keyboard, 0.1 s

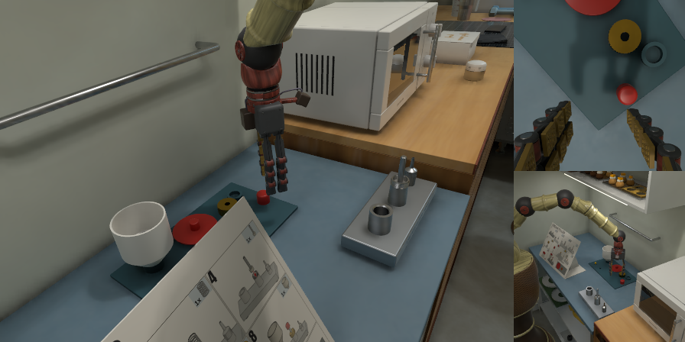R -5 418 648, 1 100 0, -29 0 96, 66. Base. Camera 524, -4 53 85, 100 8 0

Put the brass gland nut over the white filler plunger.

> a24 f6 w2 q4
